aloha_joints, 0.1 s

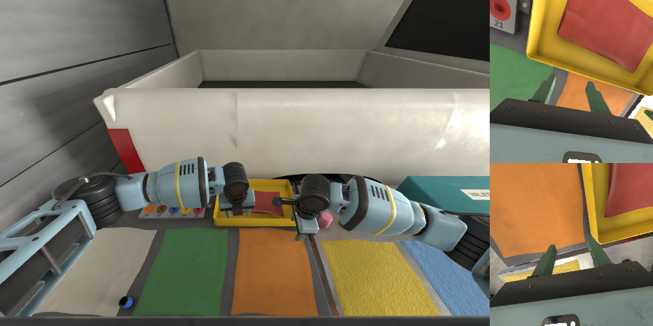R joints 73 42 -78 114 63 -89 -19, 407 -177 106, 8 0 -100, 100 -2 8, 58. L joints 86 17 -91 92 68 -82 83, 459 23 111, 13 -2 -99, 10 -99 3, 58. Torso joints 500. Base. Head 0 40. Camera 122 0 635, 77 0 -64, 0 -100 0
[1.502, 0.288, -1.594, 1.613, 1.182, -1.434, 1.453, 0.53, 1.275, 0.740, -1.369, 1.994, 1.098, -1.559, -0.337, 0.53, 0.500, 0.000, 0.000, 0.000, -0.001, 0.697]

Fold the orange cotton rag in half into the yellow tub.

[1.524, 0.278, -1.635, 1.639, 1.212, -1.434, 1.338, 0.53, 1.264, 0.754, -1.371, 2.014, 1.106, -1.562, -0.330, 0.53, 0.500, 0.000, 0.000, 0.000, -0.003, 0.697]
